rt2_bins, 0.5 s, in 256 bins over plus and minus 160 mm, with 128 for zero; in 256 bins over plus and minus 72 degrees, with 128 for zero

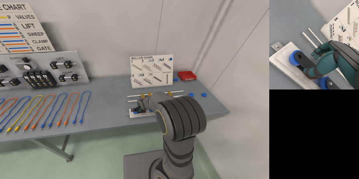R 461 48 58, 1 0 -100, 100 0 1, 40, tips 13 13 105, 18 66 106, 3 66 106. Base. Head -8 43. Camera 21 147 669, 72 -10 -68, -14 -99 0

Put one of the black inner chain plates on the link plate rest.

0 129 129 122 128 128 128 125 128 128 128 128 128 128 128 128 128 128 128 128 128 128
